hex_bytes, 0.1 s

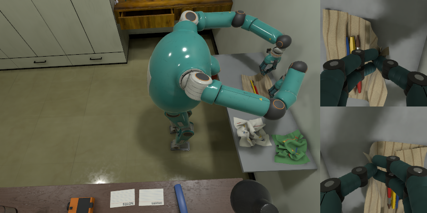R 638 910 621, 0 100 0, -100 0 2, 0, tips 0 -4 142, 12 6 145, -12 5 145. L 638 910 812, 0 100 -2, 100 0 -1, 0, tips 0 9 145, 12 -2 145, -12 -3 147. Base. Camera 1840, -4 85 53, 100 5 0

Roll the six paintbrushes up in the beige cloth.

8027D482E800800800FFF8008008008008008008008008007FA83082B800800800FEE800800800800800800800800800800800800
